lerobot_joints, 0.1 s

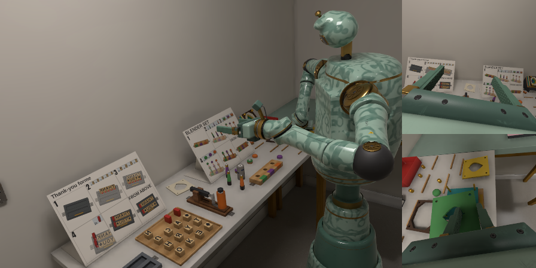R joints 18 89 -85 126 60 -105 28, 89 -548 82, -21 -69 -70, -96 29 0, 35. L joints 52 77 -56 136 14 -23 -108, 466 193 434, 79 -60 -7, -61 -79 -11, 110. Torso joints 470. Base. Camera 393 1269 837, 16 -92 -37, -98 -12 -12
{"right_j1.pos": 17.6, "right_j2.pos": 89.2, "right_j3.pos": -84.8, "right_j4.pos": 125.9, "right_j5.pos": 59.5, "right_j6.pos": -105.3, "right_j7.pos": 27.6, "right_grip.pos": 32, "left_j1.pos": 51.8, "left_j2.pos": 77.4, "left_j3.pos": -55.9, "left_j4.pos": 136.0, "left_j5.pos": 13.7, "left_j6.pos": -22.6, "left_j7.pos": -108.2, "left_grip.pos": 100, "t1.pos": 470.4, "forward.pos": 0.0, "left.pos": 0.0, "turn_left.pos": 0.0}

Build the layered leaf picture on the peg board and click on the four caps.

{"right_j1.pos": 18.7, "right_j2.pos": 89.2, "right_j3.pos": -83.4, "right_j4.pos": 123.8, "right_j5.pos": 65.6, "right_j6.pos": -104.7, "right_j7.pos": 28.9, "right_grip.pos": 30, "left_j1.pos": 51.8, "left_j2.pos": 77.4, "left_j3.pos": -55.9, "left_j4.pos": 136.0, "left_j5.pos": 13.7, "left_j6.pos": -22.6, "left_j7.pos": -108.1, "left_grip.pos": 100, "t1.pos": 470.4, "forward.pos": 0.1, "left.pos": 0.0, "turn_left.pos": 0.0}
